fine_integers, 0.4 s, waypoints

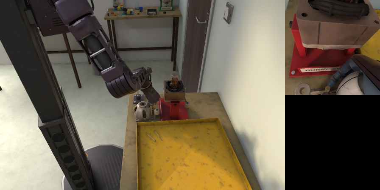R 374 -60 69, 3 49 -87, 53 -75 -40, 4, tips 13 26 104, 13 50 105, 6 36 62, -8 34 55, -18 33 50. Base. Camera 53 -822 767, 26 74 -62, 93 -36 -4
37371,-5989,6871,-25504,-7285,-2270,411,1292,2643,10383,1325,4977,10477,555,3650,6191,-832,3365,5515,-1784,3286,4980,0,0,0

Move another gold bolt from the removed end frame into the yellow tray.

37388,-5771,6065,-25518,-7321,-2280,693,1244,2484,10468,1240,5343,10562,550,3665,6208,-832,3365,5607,-1783,3286,5081,-26,-39,3
